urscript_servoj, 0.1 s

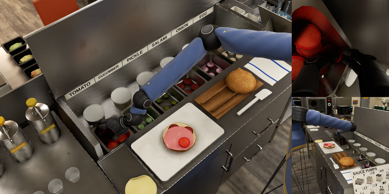R joints 73 21 -101 81 -30 -44 119, 1006 30 54, 72 12 -69, 68 11 73, 10, tips 0 -17 176, 15 16 178, -15 16 178. Torso joints 788. Base. Camera 379 702 1369, 30 -57 -77, -92 -39 -7
servoj([1.2815, 0.3647, -1.7605, 1.4102, -0.5285, -0.7722, 2.0825])
rq_move(237)
set_thumb([0.000, -0.017, 0.176])
set_index([0.015, 0.016, 0.178])
set_middle([-0.015, 0.016, 0.178])
set_torso([0.788])
set_base([0.000, 0.000, 0.0000])

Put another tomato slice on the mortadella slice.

servoj([1.2707, 0.3259, -1.6940, 1.3510, -0.7032, -0.7611, 2.1858])
rq_move(239)
set_middle([-0.015, 0.015, 0.178])
set_base([0.000, 0.000, -0.0001])
